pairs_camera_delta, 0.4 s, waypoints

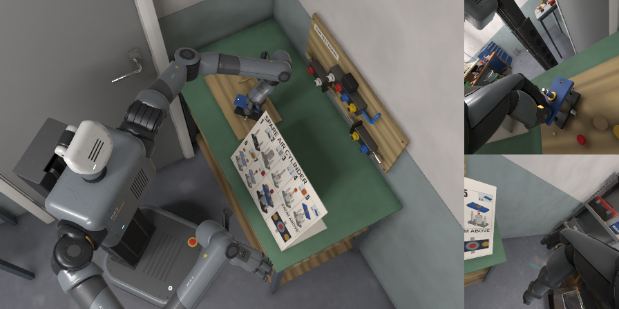R 56 320 1441, 4 40 91, 91 36 -20, 96, tips 17 -13 122, 29 106 124, 6 107 125, -18 107 121. L 96 -202 1881, 5 40 92, 76 -61 23, 5, tips 23 -36 122, 24 -53 122, 6 -62 123, -14 -43 56. Camera 1745, -4 -40 -91

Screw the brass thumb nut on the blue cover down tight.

R: position x=+2 y=+0 z=+1 rotation rx=+0.0 ry=-0.1 rz=+0.1 | L: position x=+3 y=+2 z=-1 rotation rx=-0.2 ry=-0.1 rz=+0.1 grip=-5 thumb thumb_x=-2 thumb_y=-29 thumb_z=-13 index index_x=-1 index_y=+11 index_z=-5 middle middle_x=+0 middle_y=+18 middle_z=-6 ring ring_x=+0 ring_y=+0 ring_z=+0
